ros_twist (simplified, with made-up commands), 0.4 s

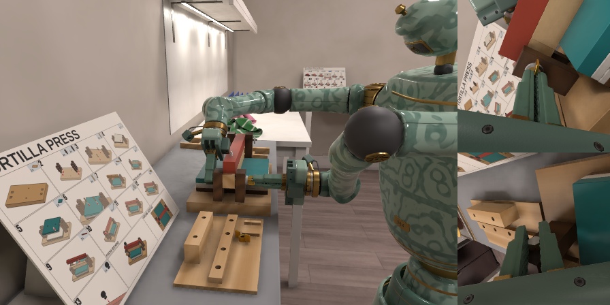R 651 -119 87, 20 61 -77, -24 -73 -64, 14. L 532 -81 87, 95 -31 1, -6 -22 -97, 3. Base. Camera 743 675 397, -17 -94 -29, -98 18 -1

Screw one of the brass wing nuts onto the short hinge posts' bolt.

right_twist: {linear: {x: 0.000, y: 0.000, z: 0.000}, angular: {x: 0.00, y: 0.00, z: 0.00}}
right_gripper: {position: 0.000}
left_twist: {linear: {x: 0.011, y: -0.007, z: 0.001}, angular: {x: -1.94, y: 0.64, z: -0.02}}
left_gripper: {position: 0.044}
cmd_vel: {linear: {x: 0.000, y: 0.000}, angular: {z: 0.000}}
